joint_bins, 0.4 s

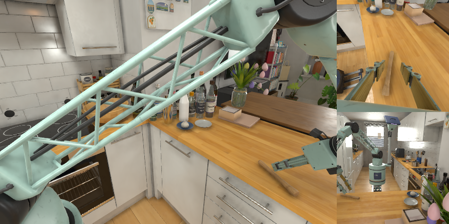R joints 33 53 84 -133 -59 -128, 877 -301 993, 28 57 -78, 90 -44 0, 62. Torso joints 185. Camera 138 -418 1493, 58 71 -40, 77 -64 -1

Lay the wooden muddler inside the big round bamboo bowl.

127 133 137 138 141 117 30 128
